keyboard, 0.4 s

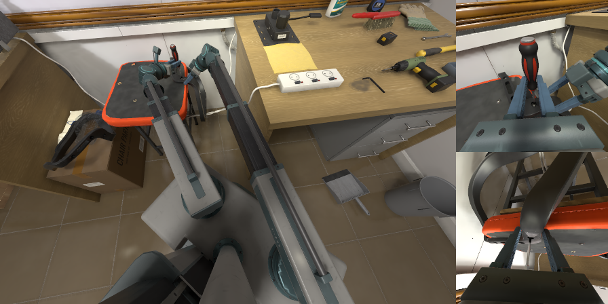R -233 619 786, -63 74 21, -27 4 -96, 47. L -270 520 793, 29 33 90, 95 -1 -31, 20. Camera 1211, 0 89 45, 100 0 0

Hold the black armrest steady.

R> x9 L> d1 f1 s1 q23 x20
